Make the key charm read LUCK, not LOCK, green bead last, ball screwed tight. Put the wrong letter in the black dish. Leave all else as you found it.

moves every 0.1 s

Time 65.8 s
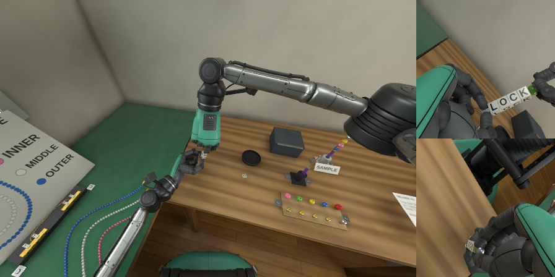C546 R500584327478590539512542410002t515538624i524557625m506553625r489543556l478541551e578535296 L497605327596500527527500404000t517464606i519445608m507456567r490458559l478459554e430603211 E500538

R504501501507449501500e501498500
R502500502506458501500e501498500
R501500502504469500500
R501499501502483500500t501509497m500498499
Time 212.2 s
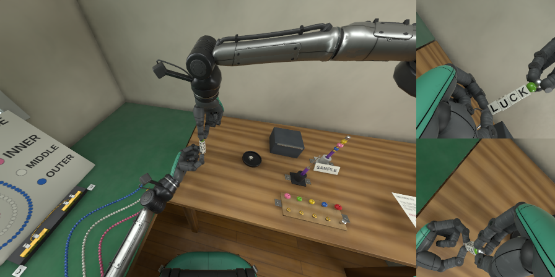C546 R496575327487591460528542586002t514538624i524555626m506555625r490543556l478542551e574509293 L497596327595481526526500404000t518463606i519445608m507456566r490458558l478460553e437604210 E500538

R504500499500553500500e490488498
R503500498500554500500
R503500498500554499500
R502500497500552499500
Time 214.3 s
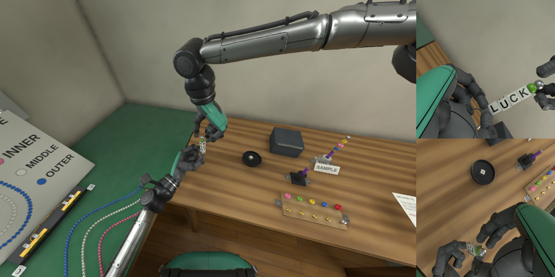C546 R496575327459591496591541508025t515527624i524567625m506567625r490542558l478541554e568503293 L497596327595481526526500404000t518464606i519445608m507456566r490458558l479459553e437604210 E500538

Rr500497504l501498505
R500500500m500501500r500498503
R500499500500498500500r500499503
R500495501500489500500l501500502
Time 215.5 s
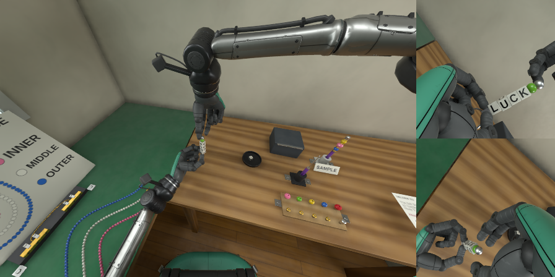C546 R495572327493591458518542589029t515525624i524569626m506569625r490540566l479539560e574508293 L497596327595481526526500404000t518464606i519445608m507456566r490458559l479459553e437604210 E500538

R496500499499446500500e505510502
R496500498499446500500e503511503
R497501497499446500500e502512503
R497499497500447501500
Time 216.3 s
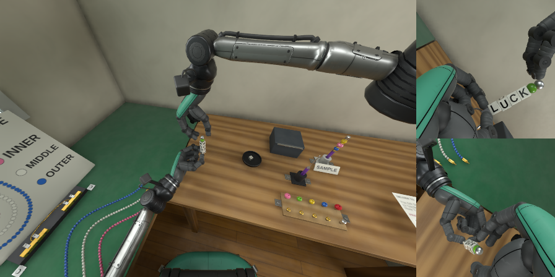C546 R495573326543590491412544517029t515525624i524569626m506569625r490540566l479539560e573518296 L497596327595481526526500404000t518464606i519445608m507456566r490458559l479459553e437604210 E500538

R501499496500446500500e494509503
R501500496500446500500e494510503
R503501496499446500500e493509503
R503500497499446500500e492507503
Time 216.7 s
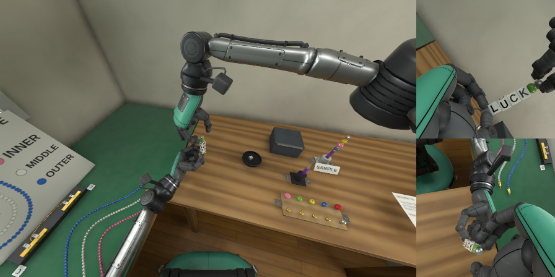C546 R495573325536590524425543449029t515525624i524569626m506569625r490540566l479539560e571522297 L497596327595481526526500404000t518464606i519445608m507456566r490458559l479459553e437604210 E500538

R503500498499446500500
R504501498499446500500
R504500499500447500500e496502501
R504500500500447499500e497498500
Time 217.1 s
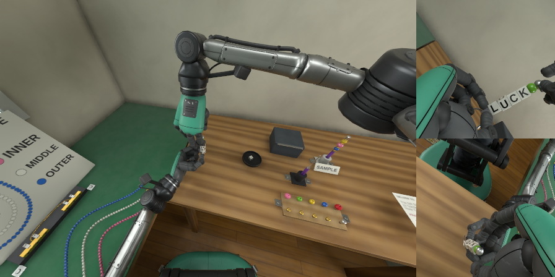C546 R496573325509591542483542411029t515525624i524569626m506569625r490540566l479539560e569524298 L497596327595481526526500404000t518464606i519445608m507456566r490458559l479459553e437604210 E500538

R504500501499446499500e497498500
R504500502499446499500e499500500
R503500502499448500500
R502500502499457500500
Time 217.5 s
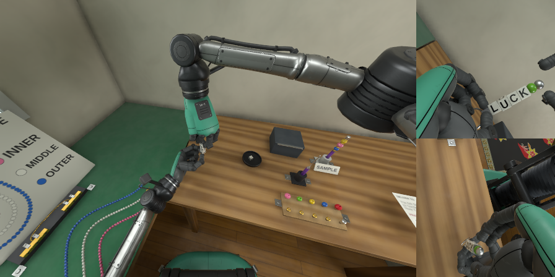C546 R496573326477591535550542424029t515525624i524569626m506569625r490540566l479539560e568524298 L497596327595481526526500404000t518464606i519445608m507456566r490458559l479459553e437604210 E500538

R501500502500469500500
R501500501500483500500
hold
hold
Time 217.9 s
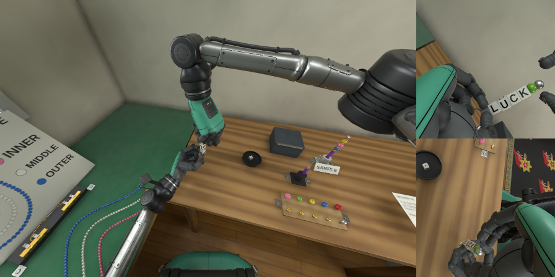C546 R496573326468591526570541442029t515525624i524569626m506569625r490540566l479539560e569525298 L497596327595481526526500404000t518464606i519445608m507456566r490458559l479459553e437604210 E500538

hold
R499503499501501499500t500504500i500494500m500495500
R499506499502501498500
R499506499i500494500m500495500
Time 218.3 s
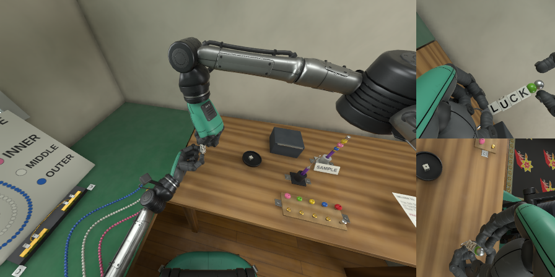C546 R496575326470591528570541442021t515528624i524564626m506565625r490540566l479539560e568525298 L497596327595481526526500404000t518464606i519445608m507456566r490458559l479459553e437604210 E500538

R500504499t500503501i500494500m500495500e499498500
Rt500503501i500494500m500495500
R500500500t500504500i500494500m500494500
Rt500506500i500494500m500494500
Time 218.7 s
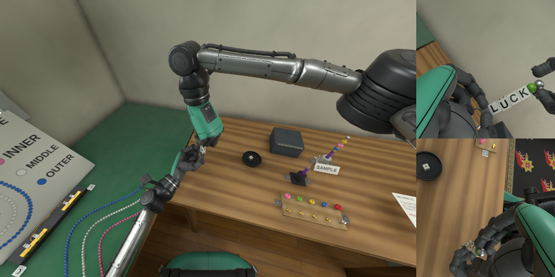C546 R496576326470591528570541442011t515532625i524557626m506558626r490540566l479539560e568524298 L497596327595481526526500404000t518464606i519445608m507456566r490458559l479459553e437604210 E500538

Rt500506500i500494500m500494500
Rt500506500i500494500m500497500
Rt500504498i499498498m500498498l500500499
Rt501509497i499497498m500496497r500500497l500500498
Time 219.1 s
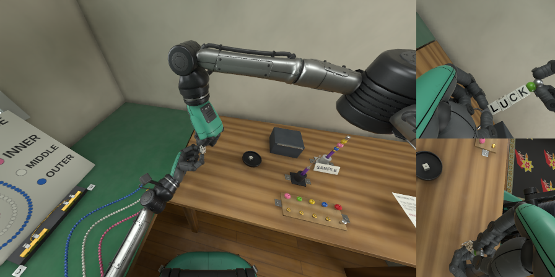C546 R496576326470591528570541442006t515534625i524553626m506556626r490540566l479539559e568524298 L497596327595481526526500404000t518464606i519445608m507456566r490458559l479459553e437604210 E500538

Rt501507497i499498498l500500497
Rt500505498i499498499m500497498r500500497
Rr500500497l501500497
R500500500500501500500t500506498i499497499m500496498
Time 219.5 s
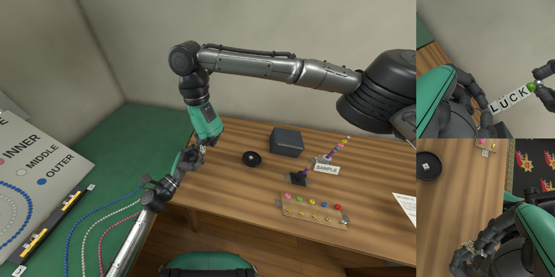C546 R496576326470591528570541442006t515534624i524554625m506557625r490540562l479539556e568525298 L497596327595481526526500404000t518464606i519445608m507456566r490458559l479459553e437604210 E500538

R500500499500510500500t501508498r500501497l501501498
R499500498501522501500i499496499l500501498
R498500498501537501500m499495498r500501498
R497500498501548501500r500501498l500500498e500500500
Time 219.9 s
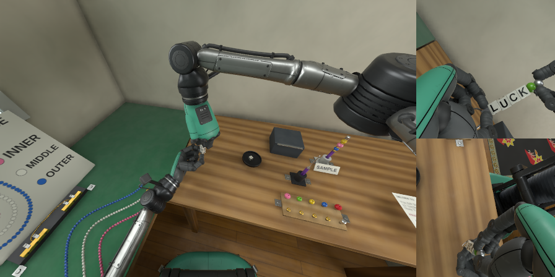C546 R496576325483591538542542420005t515535624i524553625m506557625r490541559l479540554e568526298 L497596327595481526526500404000t518463606i519445608m507456566r490458559l479459553e437604210 E500538

R496500498501553501500l500501498
R496499499501553501500t501509498m500494498r499501498
R496499500501554501500t501510497l500501499e504499499
R497500501501554501500t501511497i499495498r500501498l500501499e504496499
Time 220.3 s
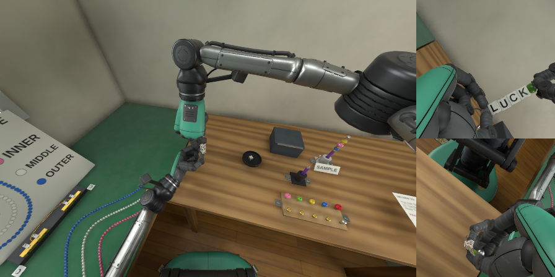C546 R496575325515590541473544414003t515536624i524553626m506554624r490542557l478541552e568525298 L497596327595481526526500404000t518463606i519445608m507456566r490458559l479459553e437604210 E500538

R497500501501554501500r500501499
R497500501501554501500t502512497i499494498m500496499r500501499
R497501502502553501500t502511496e507494498 Lt501496498i500503499
R497500503502553501500
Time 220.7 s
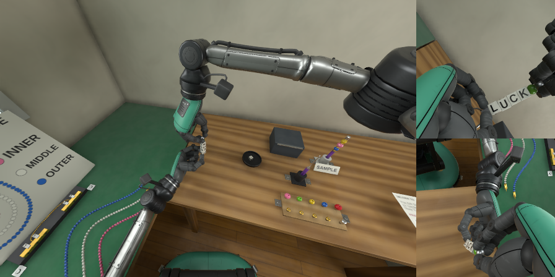C546 R495576326540589521421545459002t515536624i524553626m506554625r490542556l478542551e570524298 L497596327595481526526500404000t517463606i519444608m507456566r490458559l479459553e437604210 E500538

R498500504501554501500e508490497 Lt502495498i501504498
R499500503501554501500e507490497 Lm500500499r500499499l500500499
R500500504501554501500 Lm500500498r500499498l500499499
R501500504501554501500 Lt501495497i500506497m500499498
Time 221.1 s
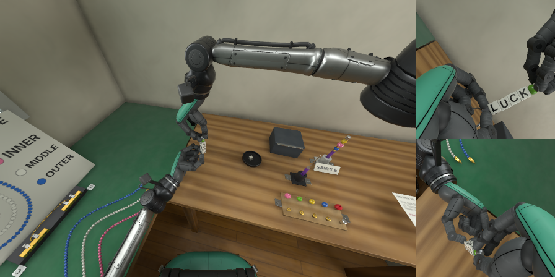C546 R495575326542590488415544528002t515536624i524553625m506554625r490543556l478542551e573520296 L497596327595481526526500404000t518463606i519444609m507456565r490458558l478459552e437604210 E500538

R501501503501554501500e505487496 Lt501494497m500499498l500499499
R502500503501554501500 Li501507496r499499499
R503500502501554500500 Lt502493497l500500499
R503500502501554500500e500489497
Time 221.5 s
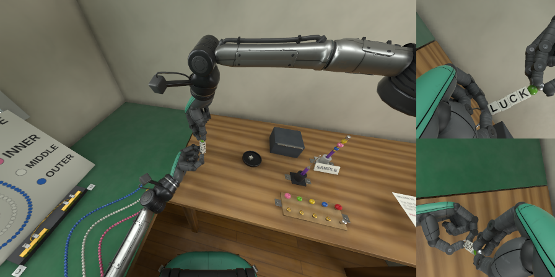C546 R495575326521590463459543581002t515536624i524553625m506554625r490543556l478542551e575515295 L497596327595481526526500404000t517463606i518445609m507455563r490457557l478458551e437604210 E500538

R503500501501554501500 Lr500500499
R503500501502554501500e496488497
R504501500501554500500
R504500499501553500500
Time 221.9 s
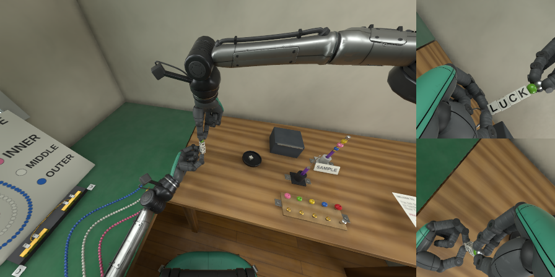C546 R496575327489591461528541587002t515536624i524553626m506554625r490543556l478542551e574510294 L497596327595481526526500404000t517463606i518444609m507455563r490457556l478458551e437604210 E500538

R504500499501554500500e493492499
R503500497501554501500e491491499
R502500497501554501500
R502500497500552500500
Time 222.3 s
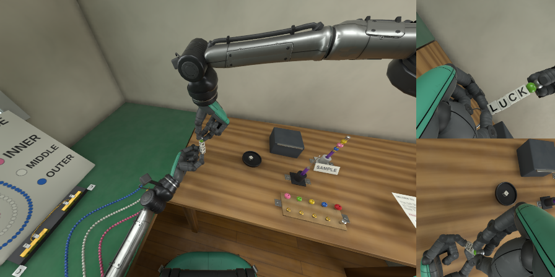C546 R496576327464592482581540542002t515536624i524553626m506554625r490543556l478542551e571508294 L497596327595481526526500404000t517463606i518444609m507455563r490457556l478458551e437604210 E500538

R501500497500543500500e490497501
R501500497500531500500
R500500499500517500500i498494498m500497499
Rt501508498i498495498m500499499
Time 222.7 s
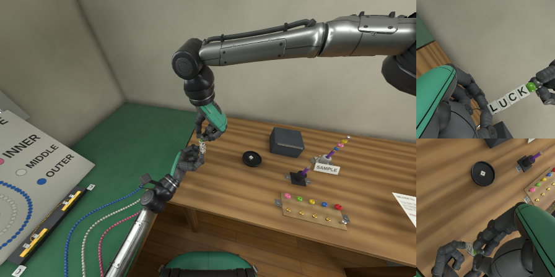C546 R496575326460592497591540509002t515536624i524553626m506554625r490543556l478542551e568507294 L497596327595481526526500404000t518463606i518444609m507455563r490457556l478458551e437604210 E500538

hold
Rt502509498
Rt501506499i499496499m500499500 Li502508495
Rt500502499i500499499m500499500 Lt502491495i502509494
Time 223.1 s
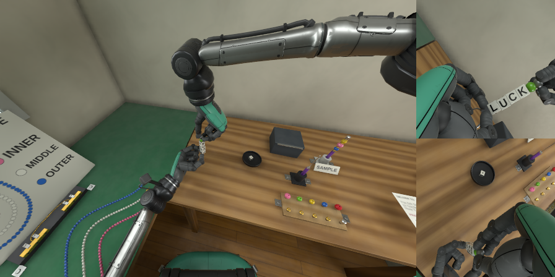C546 R496575326460592497591540509003t515535625i524553626m506554625r490543556l478542551e568507294 L497596327595481526526500404000t518463606i519445609m507455563r490457556l478458551e437604210 E500538

Rt500499500i500501500m500501500 Li502510494
Rt500499500
Rt500499500i500502500m500502500
Rt500498499i500503500m500503500
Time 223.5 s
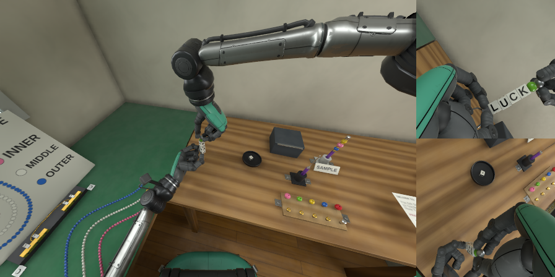C546 R496575326460592497591540509007t514533625i524555626m506555624r490543556l478542551e568507294 L497596327595481526526500404000t519463606i520445609m507455563r490457556l478458551e437604210 E500538

Rt501495500i500507500m500508501r500499501l500499501
Rt501488500i500513500m500515501r500497503l500500503
Rt501491500i500512500r500498506l500498505
Rt500496500m500506500l500499503
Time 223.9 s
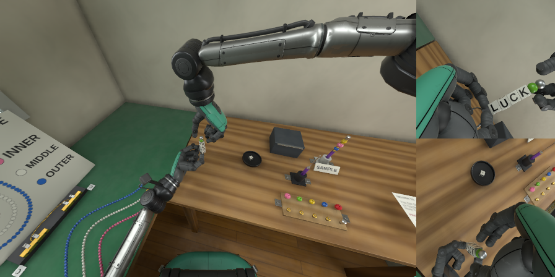C546 R496576326460592497591540509031t515523624i524568626m506569625r490540561l478540555e568507294 L497596327595481526526500404000t518463606i520445609m507455563r490457556l478458551e437604210 E500538

Rt500501500r500500503l501498504
Rr500500502
R500499500500498500500r500500502l501499503
R500495500500489500500r500500502
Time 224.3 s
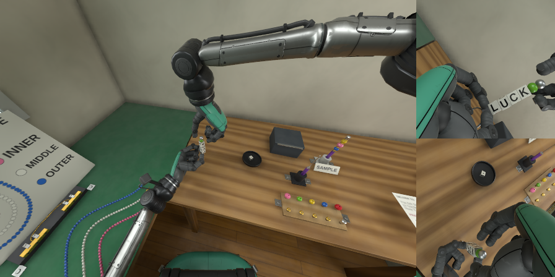C546 R496575326460592495591540511030t515524624i524569626m506569625r490540564l479539558e568507294 L497596327595481526526500404000t518463606i520445609m507455563r490457556l478458551e437604210 E500538

R500491501500478501500r500500502
R499491502500464500500r500500502l500500501e508497497
R498494502499452500500e509500498
R497497503499447499500e509503499
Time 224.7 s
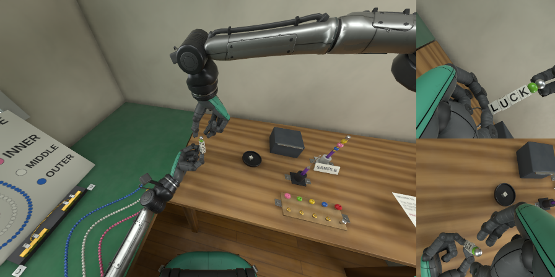C546 R496572327469591474570541558030t515524624i524569626m506569625r490540566l479539560e571507293 L497596327595481526526500404000t518463606i520445609m507455563r490457556l478458551e437604210 E500538

R497499503499446499500
R496501501500446499500
R496500501500447500500e507508501
R496500500499447500500e505507501
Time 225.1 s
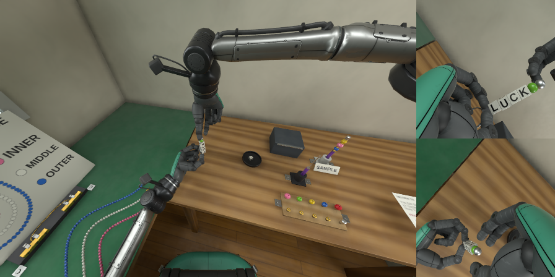C546 R495573327498591459510541591030t515524624i524569626m506569625r490540566l479539560e574510294 L497596327595481526526500404000t518463606i520445609m507455563r490457556l478458551e437604210 E500538

R496500499499446500500e504509502
R496500498499446499500e503510502
R497500497500446499500e502513503
R497500497500446500500
